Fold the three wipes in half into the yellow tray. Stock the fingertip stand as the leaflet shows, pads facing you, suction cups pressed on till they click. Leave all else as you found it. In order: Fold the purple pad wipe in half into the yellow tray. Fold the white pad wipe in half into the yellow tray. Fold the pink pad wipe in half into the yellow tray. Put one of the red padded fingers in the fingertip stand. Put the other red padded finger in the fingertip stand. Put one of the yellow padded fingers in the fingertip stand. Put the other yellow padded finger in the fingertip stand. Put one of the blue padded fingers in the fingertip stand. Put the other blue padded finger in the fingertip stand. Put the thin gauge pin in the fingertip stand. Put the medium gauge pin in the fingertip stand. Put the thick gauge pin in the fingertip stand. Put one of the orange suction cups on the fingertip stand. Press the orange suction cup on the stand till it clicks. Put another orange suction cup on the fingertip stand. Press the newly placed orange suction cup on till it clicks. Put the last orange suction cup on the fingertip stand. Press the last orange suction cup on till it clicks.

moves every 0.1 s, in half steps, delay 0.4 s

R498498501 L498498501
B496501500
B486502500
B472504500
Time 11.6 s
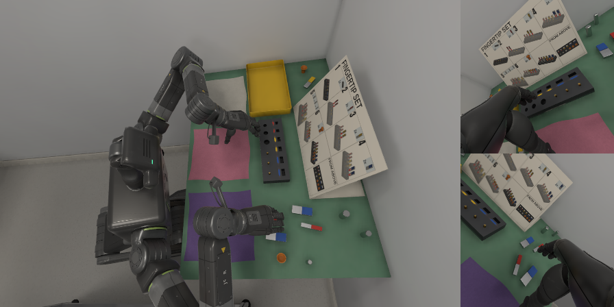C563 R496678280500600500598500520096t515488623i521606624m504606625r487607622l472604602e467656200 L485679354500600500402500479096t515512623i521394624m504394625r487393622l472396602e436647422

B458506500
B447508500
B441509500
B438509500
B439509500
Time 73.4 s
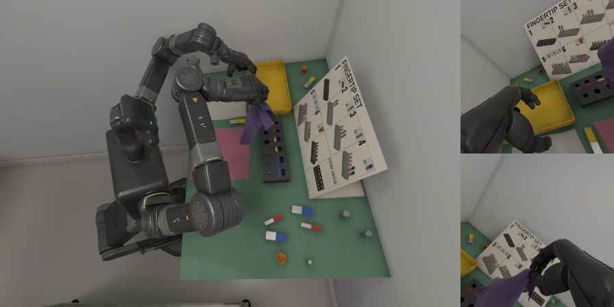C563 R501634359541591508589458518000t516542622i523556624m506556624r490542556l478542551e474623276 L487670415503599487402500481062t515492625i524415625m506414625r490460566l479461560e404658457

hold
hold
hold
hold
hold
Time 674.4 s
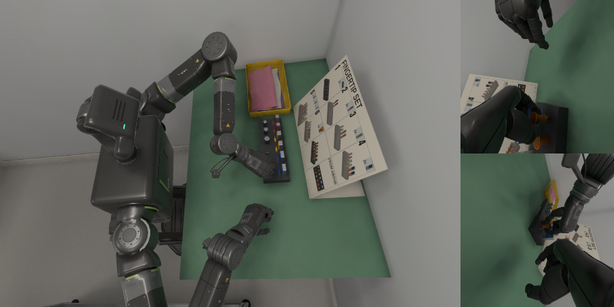C563 R502691281557582496507500600025t515519625i515575626m506543574r490540566l479540559e441657189 L507697327536589528428507569003t516465624i516439625m507455563r489457556l478459551e473626405

hold
hold
L499496505t501490497
hold
hold
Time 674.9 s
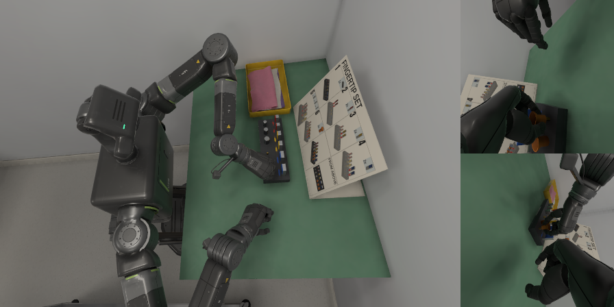C563 R502691281557582496507500600025t515519625i515575626m506543574r490540566l479540559e441657189 L507697327536589528428507569004t515466624i516439625m507455563r489457556l478459551e473626404

L498498501
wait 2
L500500500
L500502500499500503500
L502502499500500504500
L502500499500500504500
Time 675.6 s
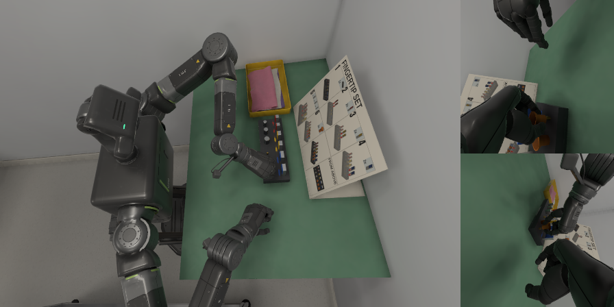C563 R502691281557582496507500600025t515519625i515575626m506543574r490540566l479540559e441657189 L507697327536589528428507569004t515466624i516439625m507455563r489457556l478459551e473626405

L500500500500500504500t502490497
L500500500
hold
hold
hold
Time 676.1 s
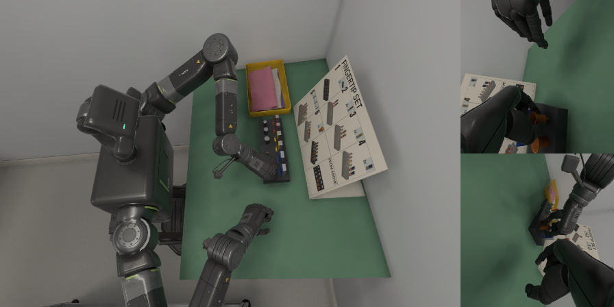C563 R502691281557582496507500600025t515519625i515575626m506543574r490540566l479540559e441657189 L507698327534590528428505569004t515466624i516439625m507455563r489457556l478459551e473626404

hold
L498498504
L498500504
L498502504
hold
L498502501
L498502501
L498504501
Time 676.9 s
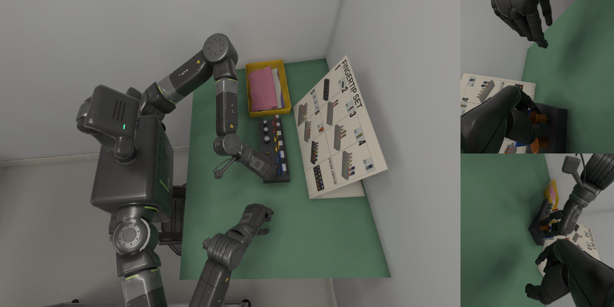C563 R502691281557582496507500600025t515519625i515575626m506543574r490540566l479540559e441657189 L508698327533590528428505569004t516466624i516439625m507455563r489457556l478459551e473627404

hold
L498502501
L498502501
hold
L499502503
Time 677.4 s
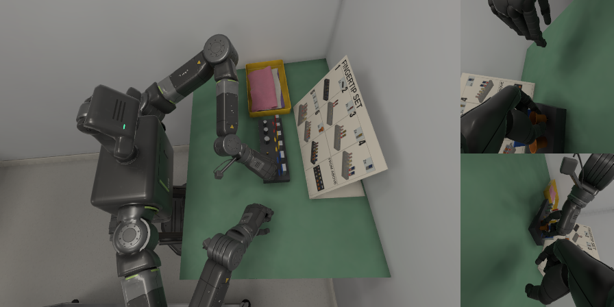C563 R502691281557582496507500600025t515519625i515575626m506543574r490540566l479540559e441657189 L508699327533590528428505569004t516466624i516439625m507455563r489457556l478459551e474627404

L499502503
hold
hold
hold
Lt500495499i500505499
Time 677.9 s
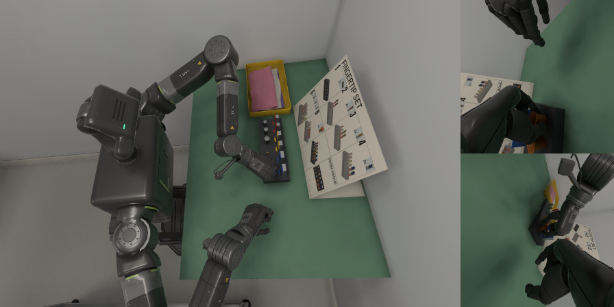C563 R502691281557582496507500600025t515519625i515575626m506543574r490540566l479540559e441657189 L508700327533590528428505569004t516466624i516439625m507455563r489457556l478459551e474628404

Lt499500500i500501500
Lt500501500i500499500
Lt500501500i500499500
Lt500502500i500498500
Lt500503500i500497500
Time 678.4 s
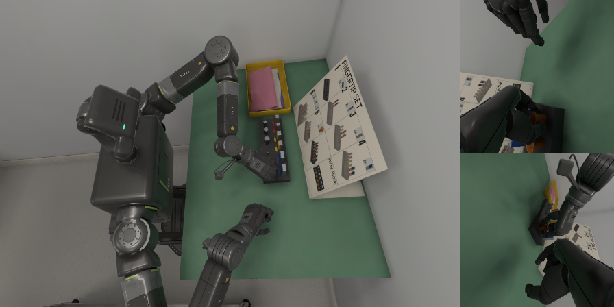C563 R502691281557582496507500600025t515519625i515575626m506543574r490540566l479540559e441657189 L508701327533590528428505569005t516466624i515438625m507455563r489457556l478459551e474628404

Lt500510500i500491500m500500502r500502503l500501503
L497498502t500510500i500491500m500501507r501503504
Lm500502508r500500505l501502506
Lt499504500m500501507r500500504l501501504
Li499499500r500500502
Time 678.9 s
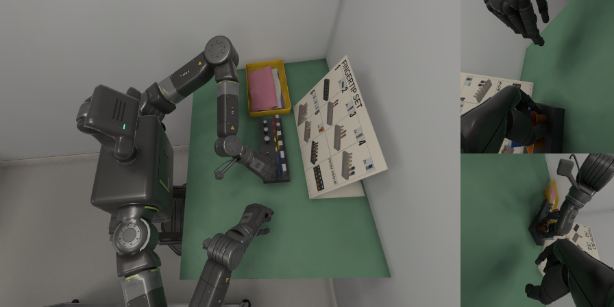C563 R502691281557582496507500600025t515519625i515575626m506543574r490540566l479540559e441657189 L508701327533590528428505569010t516470624i516435625m507455563r489457556l478459551e474628404

Lm500499502r500500502l500500502
Lr500500502
Lm499500501r500500502
Lr500500502l501500501
Lm500500501l501500501
Lr500501501
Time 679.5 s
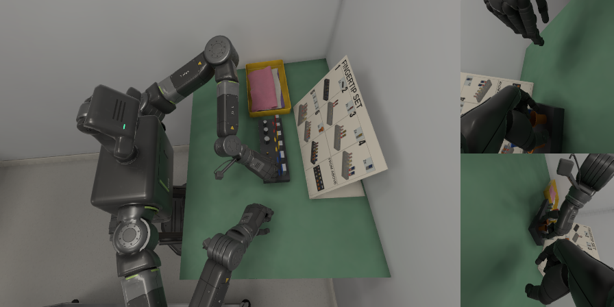C563 R502691281557582496507500600025t515519625i515575626m506543574r490540566l479540559e441657189 L508701327533590528428505569024t515480624i515426625m507457573r490459563l478461558e474628404

Lr500501501
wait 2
L496492498
L493486497
L491478493498500501500
L491474496496500505500e491480505
L493470500492500510500
L499470505488500514500
L499474510483500519500
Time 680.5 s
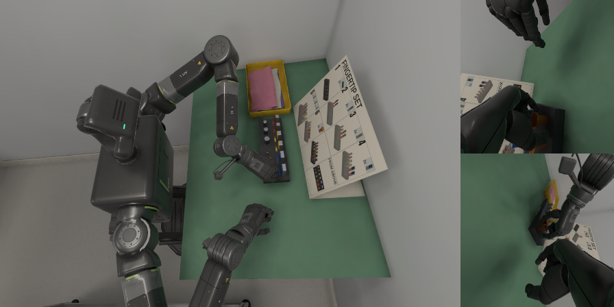C563 R502691281557582496507500600025t515519625i515575626m506543574r490540566l479540559e441657189 L507699326533590528428505569024t515480624i515426625m506457574r490460566l479461559e474628404

L498482515483498519500
L492488519485496518500
L491494520487494517500
L490496518488494514500
L490496518488494512500
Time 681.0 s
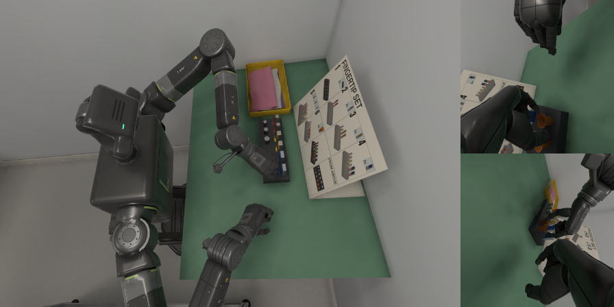C563 R502691281557582496507500600025t515519625i515575626m506543574r490540566l479540559e441656189 L506693326523595520427503569024t515480624i515426625m506457574r490460566l479461559e471625409

L490498515490494511500
L492498514492494510500
L493500511495496508500
L494498510496498505500
L495498508
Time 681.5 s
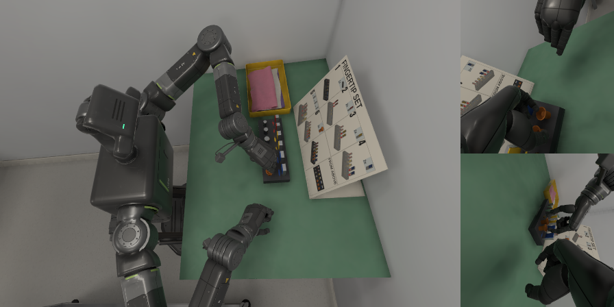C563 R502691281557582496507500600025t515519625i515575626m506543574r490540566l479540559e441656189 L504692330511599510424501565024t515480624i515426625m506457574r490460566l479461559e468628417

hold
hold
hold
L497500499
L496502500
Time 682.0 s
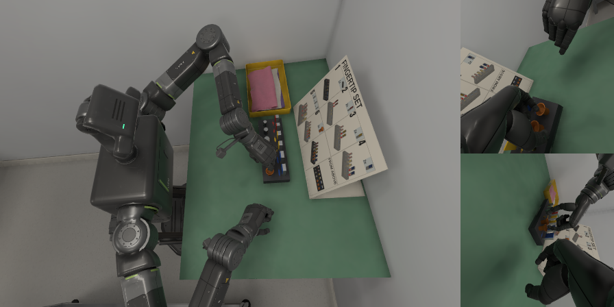C563 R502691281557582496507500600025t515519625i515575626m506543574r490540566l479540559e441656189 L503692332506600507422500563024t515480624i515426625m506457574r490460566l479461559e466629421

L496504500
L496504500
L498504501
L498504501
hold
L498504504
L498506504
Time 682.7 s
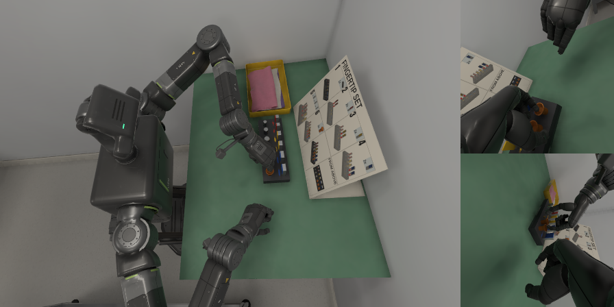C563 R502691281557582496507500600025t515519625i515575626m506543574r490540566l479540559e441656189 L502693331506600507422500563024t515480624i515426625m506457574r490460566l479461559e466630420

hold
L499508503
L499510503
hold
L498512504i500498501
L498514504i501498501e503498498
hold
